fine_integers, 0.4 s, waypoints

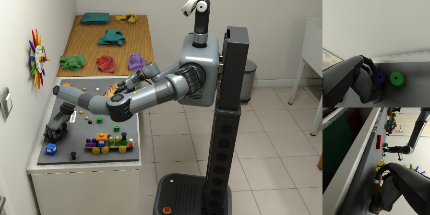R 482 -199 33, 81 -16 -57, 25 96 9, 25, tips 16 18 108, 27 75 109, 6 45 70, -13 41 62. L 668 258 24, -1 0 -100, -58 -82 1, 15, tips 17 -23 108, 26 -66 109, 6 -44 75, -13 -40 67. Base. Camera 28 1480 1073, 10 -83 -55, -99 -14 3
48173,-19916,3266,3247,21485,-526,2544,1619,1769,10789,2652,7475,10909,560,4451,6977,-1323,4053,6223,66752,25827,2425,29869,-9533,-111,1506,1700,-2311,10810,2566,-6570,10919,560,-4363,7491,-1310,-4023,6665,0,0,0

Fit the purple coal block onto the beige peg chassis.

46477,-20208,4901,3450,22126,-507,2524,1718,1768,10716,2690,7546,10887,560,4416,7377,-1323,4053,6623,66645,25677,3789,29868,-9531,-109,0,1839,-3345,10508,2467,-5561,10543,560,-4371,7023,-1314,-4029,6198,10,0,3
